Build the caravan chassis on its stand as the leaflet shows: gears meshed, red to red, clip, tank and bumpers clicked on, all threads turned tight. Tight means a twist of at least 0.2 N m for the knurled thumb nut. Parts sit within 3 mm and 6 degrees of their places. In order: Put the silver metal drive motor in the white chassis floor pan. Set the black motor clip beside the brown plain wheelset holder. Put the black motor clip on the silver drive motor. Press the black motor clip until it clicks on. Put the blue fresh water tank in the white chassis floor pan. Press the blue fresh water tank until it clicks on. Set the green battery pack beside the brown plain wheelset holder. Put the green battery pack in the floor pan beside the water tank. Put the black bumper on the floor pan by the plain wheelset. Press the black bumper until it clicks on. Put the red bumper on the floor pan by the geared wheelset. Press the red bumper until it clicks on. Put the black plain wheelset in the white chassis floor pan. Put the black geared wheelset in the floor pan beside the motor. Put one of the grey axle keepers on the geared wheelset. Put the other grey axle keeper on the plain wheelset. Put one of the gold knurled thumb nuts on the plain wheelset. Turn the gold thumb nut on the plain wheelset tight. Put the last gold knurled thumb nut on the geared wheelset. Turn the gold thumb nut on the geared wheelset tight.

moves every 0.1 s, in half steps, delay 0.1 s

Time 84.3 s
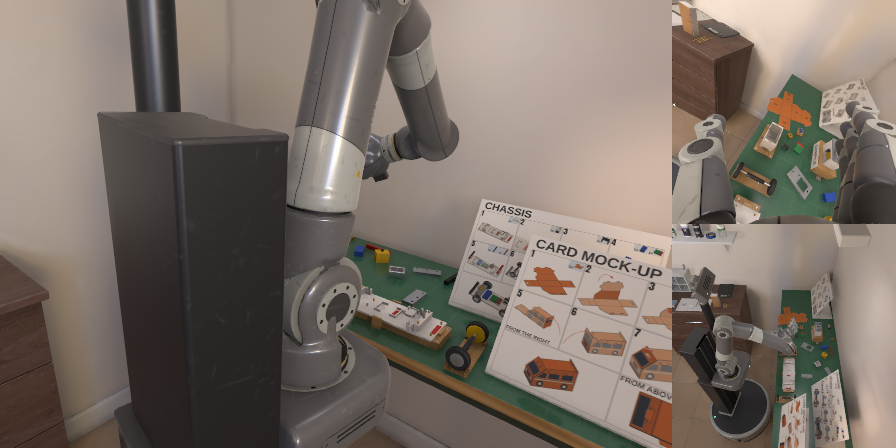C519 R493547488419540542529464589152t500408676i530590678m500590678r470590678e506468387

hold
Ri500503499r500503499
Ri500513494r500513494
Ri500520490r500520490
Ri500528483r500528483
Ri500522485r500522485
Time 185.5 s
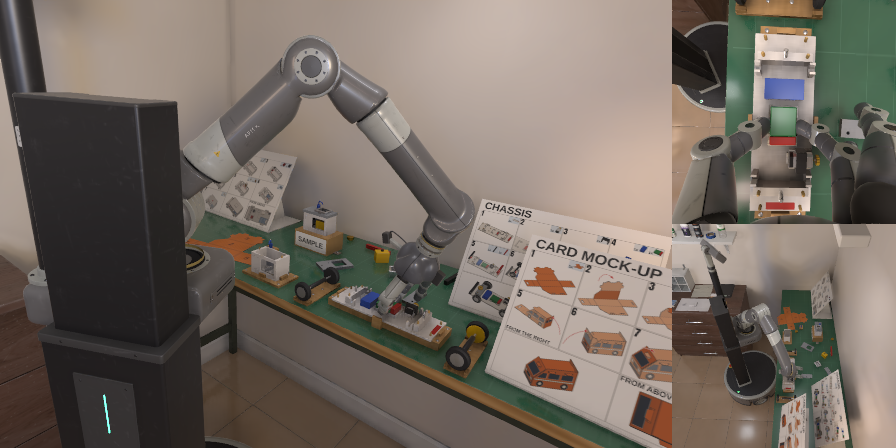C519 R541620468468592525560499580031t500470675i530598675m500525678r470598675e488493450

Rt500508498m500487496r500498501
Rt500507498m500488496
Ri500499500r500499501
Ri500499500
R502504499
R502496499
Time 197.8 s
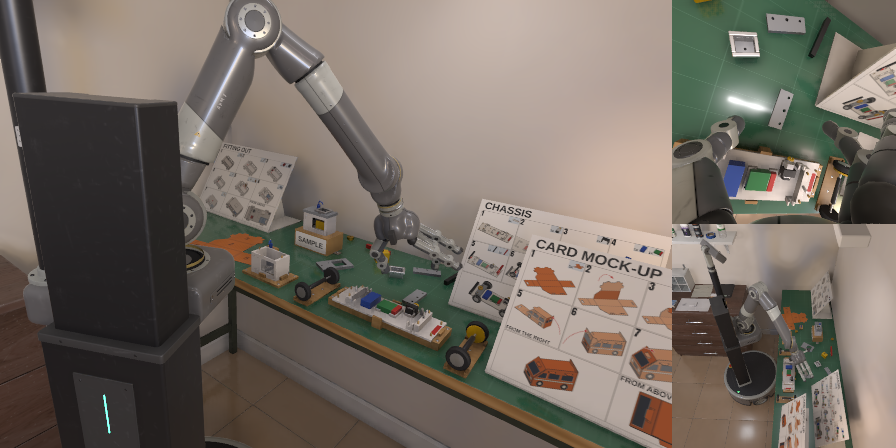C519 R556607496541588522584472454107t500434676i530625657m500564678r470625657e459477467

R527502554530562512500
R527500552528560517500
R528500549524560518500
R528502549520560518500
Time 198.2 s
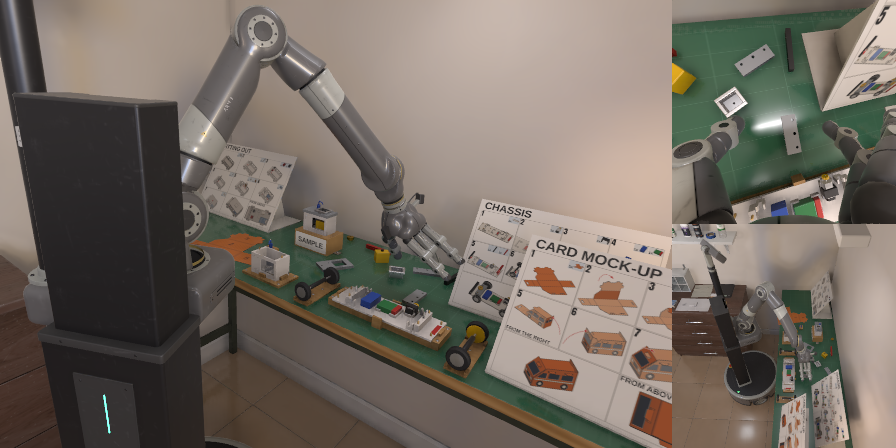C519 R562607507542588521553495415107t500434676i530625657m500564678r470625657e459483482

R527502552515562518500
R527502552509564518500
R529504553505566517500
R531504552500568517500
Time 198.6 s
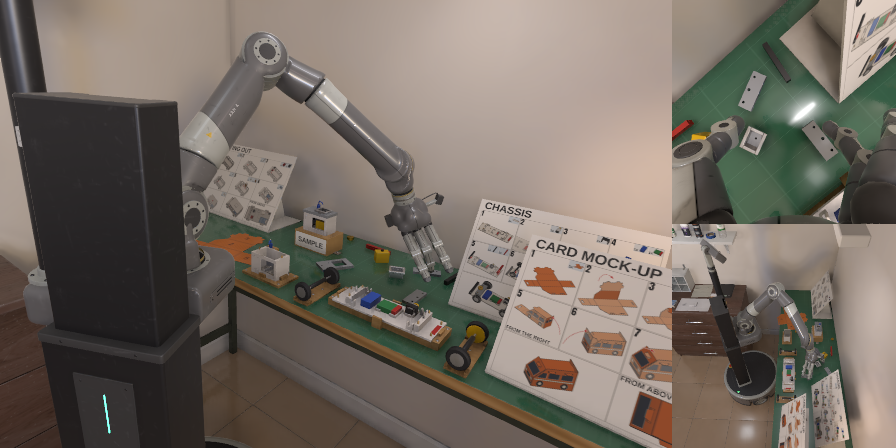C519 R568607518537592511506509401107t500434676i530625657m500564678r470625657e457497505

R531504552495568515500
R532506548493564509500
R537510539491558505500
R542512531491552504500
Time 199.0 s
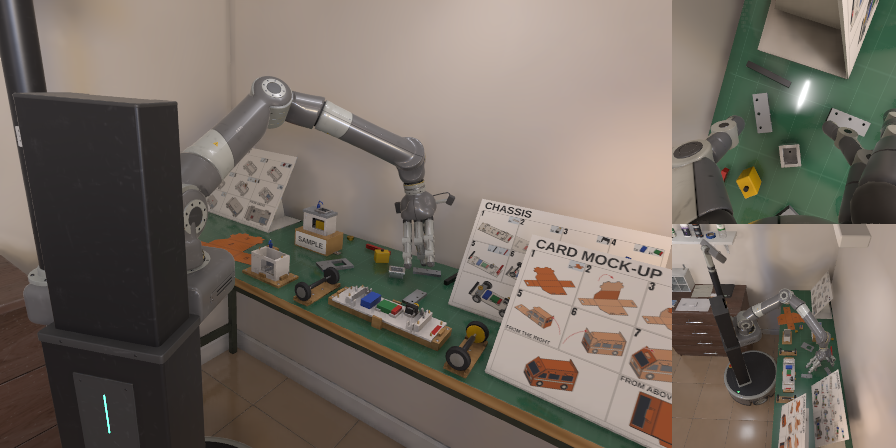C519 R575608529528595491456504410107t500434676i530625657m500564678r470625657e463521521

R552518518493542503500
R567524502496528501500
R578526487498516501500
R568522482
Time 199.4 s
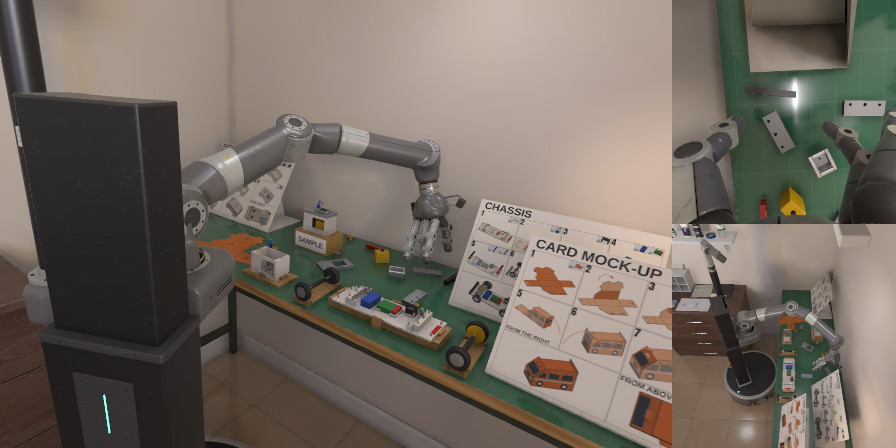C519 R588613531522595478432498427107t500434676i530625657m500564678r470625657e481540516

R550516485502500499500
R527506492
hold
hold
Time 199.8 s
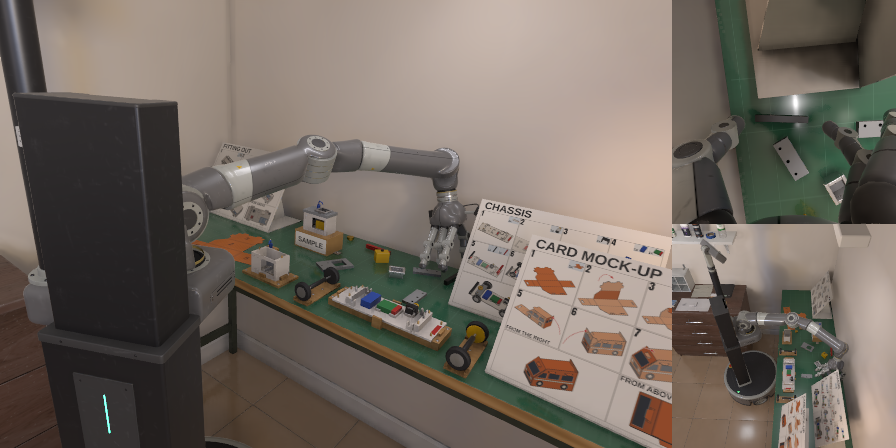C519 R597616528521595477431498428107t500434676i530625657m500564678r470625657e489545511

R500498500502500499500
hold
hold
hold
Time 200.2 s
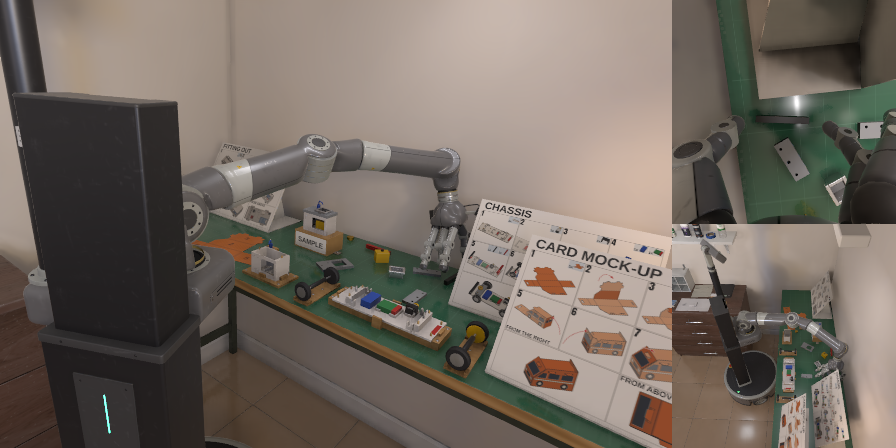C519 R597616528521595478431499428107t500434676i530625657m500564678r470625657e489545511

R502520499
R504540499
R502546499
R500538500
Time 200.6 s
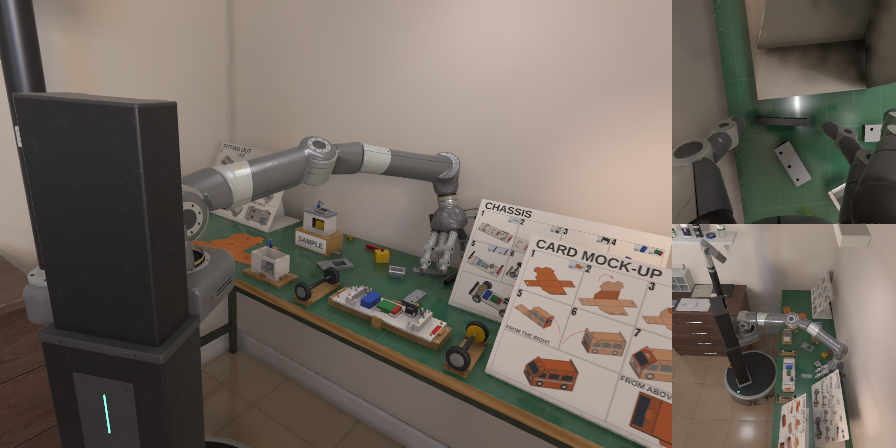C519 R597621528521595478431498428107t500434676i530625657m500564678r470625657e490548511

R498528501
R500518500
R500508500
hold
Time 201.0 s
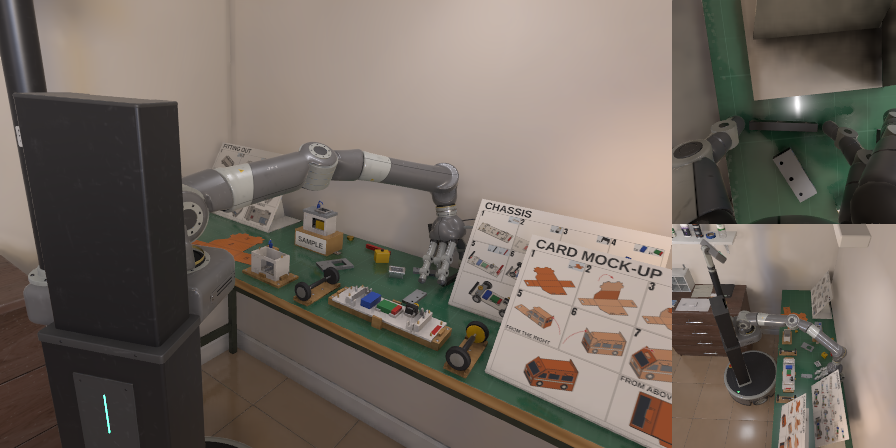C519 R597627528521595478431499428107t500434676i530625657m500564678r470625657e489550511

hold
Rt500507500m500495500
Rt500508500
Rt500507500m500494500
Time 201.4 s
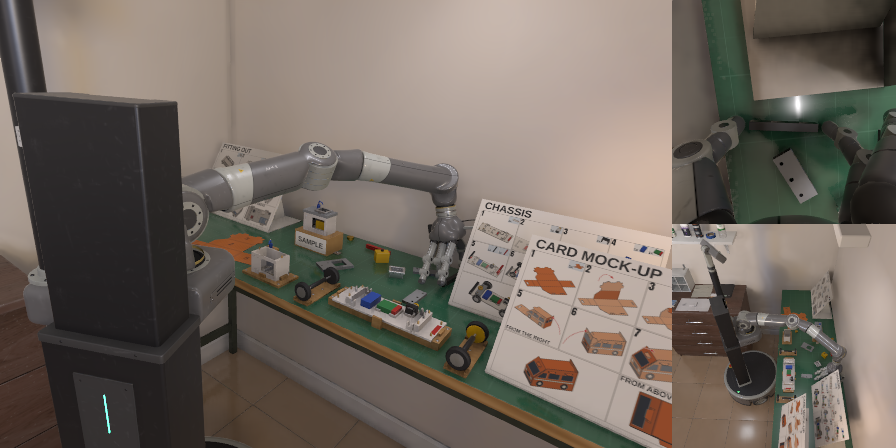C519 R597627528522595478431499428101t500437676i530625657m500561678r470625657e489550512

Rt500503500m500495500
hold
Rt500502500
Rt500503500
Rt500504500i500499501m500491500r500499501
Rt500514500i500494505m500476498r500494505
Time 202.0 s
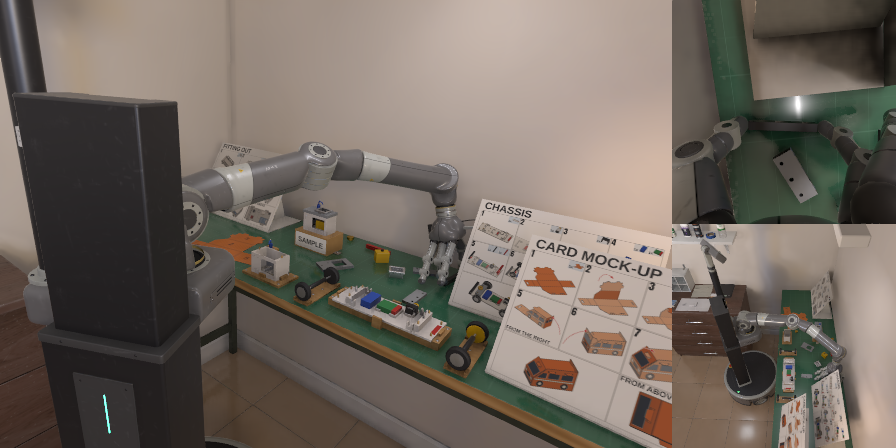C519 R597627528522595478431499428095t500439675i530625657m500557678r470625657e489550512

Rt500522499i500493506m500465495r500493506
Rt500518500i500492506m500474497r500492506
Rt500512500i500492506m500483498r500492506
Rt500508500i500492506m500489499r500492506
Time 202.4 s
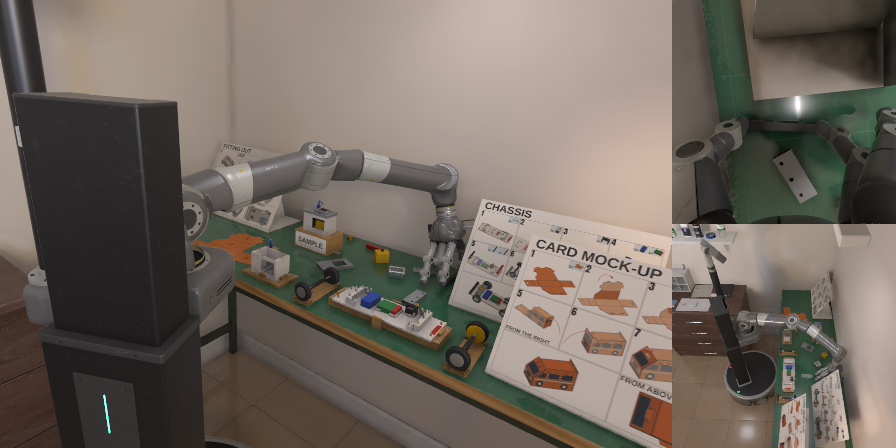C519 R597627528522595478431499428090t500440676i530617663m500553678r470617663e489550512

R500494500t500506500i500492505m500493500r500492505
R499486498t500504500i500492505m500495500r500492505
R499474498t500502500i500492505m500496500r500492505
R500466500t500501500i500495503m500497500r500495503
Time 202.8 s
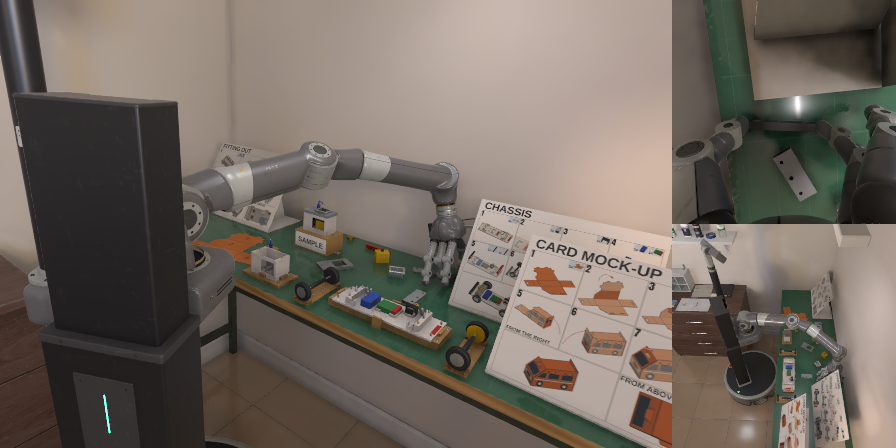C519 R597625528521595478431499428092t500439676i530607670m500555678r470607670e489548511

R500464500i500501499m500498500r500501499
R500464500t500501500i500507496m500499500r500507496
R500476500t500501500i500510494r500510494
Ri500508495r500508495
